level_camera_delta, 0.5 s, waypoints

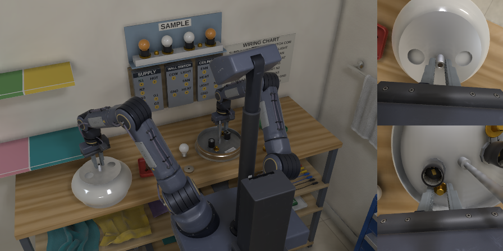R 142 1137 1522, -1 100 0, -90 -1 -44, 24. L -405 1026 1167, 0 100 0, -81 0 -58, 17. Base. Camera 2042, -2 58 81, 100 3 0

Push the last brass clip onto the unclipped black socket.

R499442502500500500500 L500500500500500500497 B500500500
